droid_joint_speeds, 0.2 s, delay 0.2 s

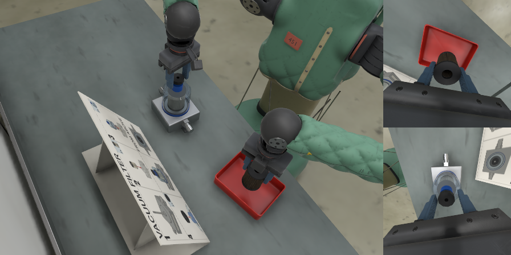R joints -23 146 30 123 133 -61 147, 609 -214 176, 0 0 -100, 99 -16 0, 50. L joints 104 42 -91 113 102 -93 71, 688 122 120, 0 0 -100, 0 100 0, 54. Torso joints 444. Camera 1153 170 897, -49 -28 -82, -60 79 9

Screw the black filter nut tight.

[-0.26, -0.28, 0.38, 0.01, -0.30, -0.28, -1.75, 0.54, 0.00, 0.00, 0.00, 0.00, 0.00, 0.00, 0.00, 0.59, 0.001]
